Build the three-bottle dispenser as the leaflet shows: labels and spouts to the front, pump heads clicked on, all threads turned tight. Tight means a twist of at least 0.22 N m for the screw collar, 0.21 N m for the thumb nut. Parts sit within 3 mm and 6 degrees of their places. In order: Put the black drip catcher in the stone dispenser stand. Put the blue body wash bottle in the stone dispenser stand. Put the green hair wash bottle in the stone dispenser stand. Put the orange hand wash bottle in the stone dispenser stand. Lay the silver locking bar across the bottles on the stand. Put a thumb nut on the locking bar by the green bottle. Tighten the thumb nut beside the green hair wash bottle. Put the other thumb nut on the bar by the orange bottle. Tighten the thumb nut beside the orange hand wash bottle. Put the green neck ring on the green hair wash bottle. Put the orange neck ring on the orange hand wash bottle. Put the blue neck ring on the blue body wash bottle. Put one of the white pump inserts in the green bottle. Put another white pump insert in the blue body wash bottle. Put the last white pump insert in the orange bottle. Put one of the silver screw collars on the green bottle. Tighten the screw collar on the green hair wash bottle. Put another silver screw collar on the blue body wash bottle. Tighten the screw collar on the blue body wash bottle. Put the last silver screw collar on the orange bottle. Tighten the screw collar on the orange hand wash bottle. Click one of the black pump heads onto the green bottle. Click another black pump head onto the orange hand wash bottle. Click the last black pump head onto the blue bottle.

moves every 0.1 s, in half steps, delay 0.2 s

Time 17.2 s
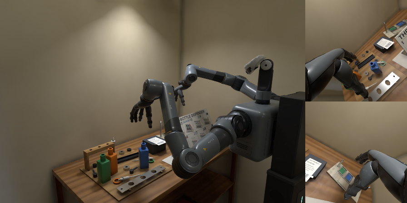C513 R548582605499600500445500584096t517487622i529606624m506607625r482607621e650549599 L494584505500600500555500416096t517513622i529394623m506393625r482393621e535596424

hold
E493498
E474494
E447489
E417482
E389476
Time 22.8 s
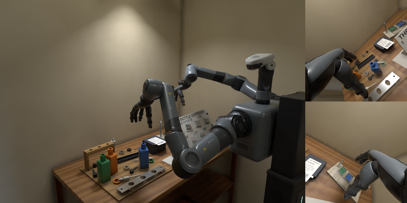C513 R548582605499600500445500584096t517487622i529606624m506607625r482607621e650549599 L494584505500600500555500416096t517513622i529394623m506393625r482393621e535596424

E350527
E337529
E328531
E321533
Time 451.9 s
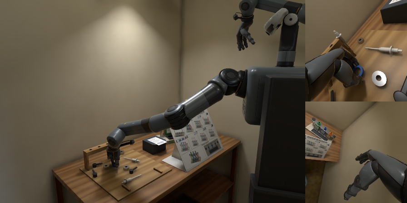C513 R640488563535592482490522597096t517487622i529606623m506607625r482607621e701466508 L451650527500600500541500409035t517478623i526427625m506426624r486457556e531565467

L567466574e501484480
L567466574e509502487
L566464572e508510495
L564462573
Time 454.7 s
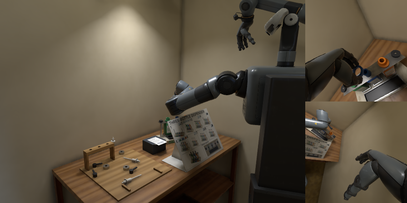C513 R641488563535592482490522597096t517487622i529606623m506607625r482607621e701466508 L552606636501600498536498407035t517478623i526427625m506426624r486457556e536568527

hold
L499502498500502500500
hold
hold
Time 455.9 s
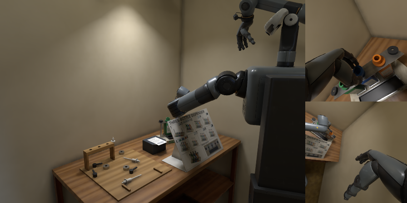C513 R640488563535592482490522597096t517487622i529606623m506607625r482607621e701466508 L553615637501600499535498406035t517478623i526427625m506426624r486457556e538571527

L502518499
L502534499
L500528500
L500514500
L500506500
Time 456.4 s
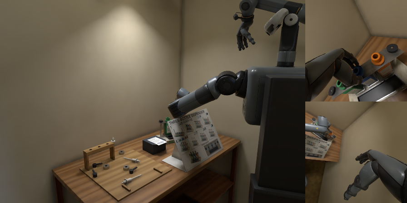C513 R640488563535592482490522597096t517487622i529606623m506607625r482607621e701466508 L553619637501600499535498406035t517478623i526426625m506426624r486457556e539573527

hold
hold
hold
L500502500
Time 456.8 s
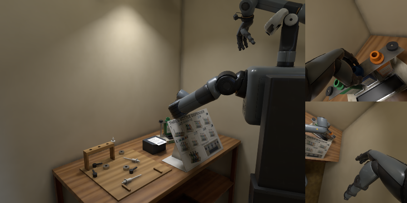C513 R641488563535592482490522597096t517487622i529606623m506607625r482607621e701466508 L553621637501600499535498406035t517478623i526426625m506426624r486457556e540573527

Lt502490498i500505499
hold
hold
Lt501495499i500503500m500503499
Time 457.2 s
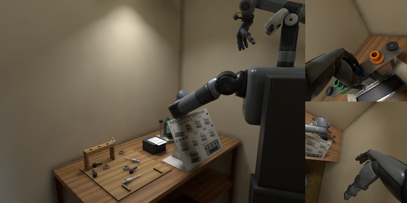C513 R640488563535592482490522597096t517487622i529606623m506607625r482607621e701466508 L553621637501600499535498406035t517478623i526426625m506426624r486457556e540573527

Lt499500500i500500501m500499500
Lt499501500i500499500
Lt500501500i500498500m500498500
Lt500502500i500498499m500498500
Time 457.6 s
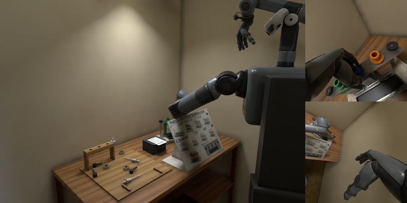C513 R640488563535592482490522597096t517487622i529606623m506607625r482607621e701466508 L553621637501600499535498406036t517479623i526426625m506426624r486457556e540573527

Lt500503500i500497500m500497500
Lt500507500i500495500m500495500r500501504
Lm500496500r500501505
Lr500501505
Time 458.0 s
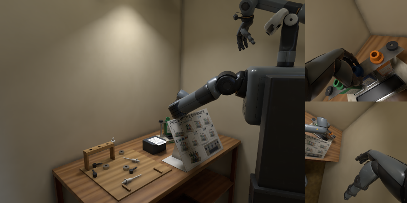C513 R640488563535592482490522597096t517487622i529606623m506607625r482607621e701466508 L553621637501600499535498406041t517481623i526424625m506423624r486457556e540573527

Lr500501505
L502492499r500501505
L500480500r500501504
L500470500
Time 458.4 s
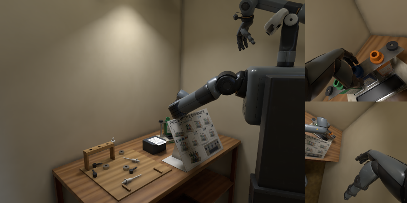C513 R640488563535592482490522597096t517487622i529606623m506607625r482607621e701466508 L553621637501600499535498406051t517486623i527420625m506419624r487459562e540573527

L502462499
L500460500
L500468500
L500480500
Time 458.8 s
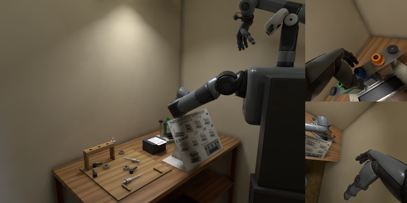C513 R640488563535592482490522597096t517487622i529606623m506607625r482607621e701466508 L553615637501600499535498406051t517487623i527420625m506419624r487460566e539572527

hold
L500498500
hold
hold
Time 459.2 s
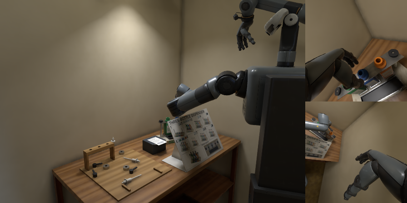C513 R640488563535592482490522597096t517487622i529606623m506607625r482607621e701466508 L553610637501600499535498406051t517487623i527420625m506419624r487460566e538570527

Lt500501500i500499500m500501500
Lt500506501i501493501m500510497
Lt500515501i502484501m500528480
Lt500522499i502479499m500534461
Lt500519498i501484498m500523458
Lm500509476
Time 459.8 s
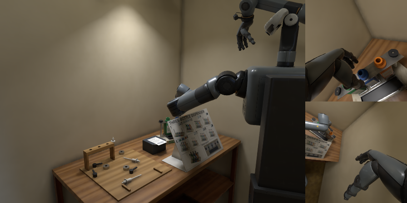C513 R640488563535592482490522597096t517487622i529606623m506607625r482607621e701466508 L553611637501600499535498406055t517494624i527411626m506433618r487460566e538570527

Li500497499
Lm500500496
hold
L496486498499504503500t500496502i499505501
